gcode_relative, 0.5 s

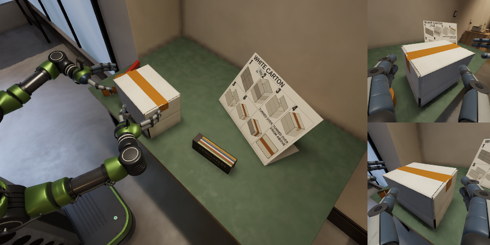R 499 -122 220, 83 53 -18, 54 -84 0, 125, tips 0 -72 146, 12 70 147, -12 71 147. L 510 124 221, 78 -60 -18, -61 -79 0, 125, tips 0 72 146, 12 -70 147, -12 -71 147. Base. Camera 277 -612 855, 39 43 -81, 74 -67 0

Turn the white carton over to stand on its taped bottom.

T1 G91 G1 X7.8 Y7.3 Z-50.0 A0.0 B0.0 C-0.5 S115.5
T1 M100 (thumb) 0.0 6.8 2.0
T1 M100 (index) 0.0 -5.8 1.0
T1 M100 (middle) 0.0 -5.2 1.0
T2 G91 G1 X9.1 Y-5.8 Z-51.0 A0.0 B0.0 C-0.5 S116.3
T2 M100 (thumb) 0.0 -6.6 2.0
T2 M100 (index) 0.0 4.5 1.0
T2 M100 (middle) 0.0 5.3 0.9
